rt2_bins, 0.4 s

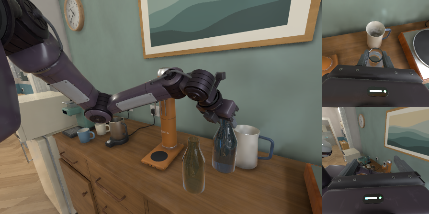R 312 1 771, -13 99 -7, 99 13 6, 110. L 602 299 243, 62 32 -71, 45 -89 0, 40. Camera 318 -133 452, 12 95 -28, 99 -15 -7

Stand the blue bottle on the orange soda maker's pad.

0 128 128 128 128 128 128 0 82 186 137 129 128 141 209
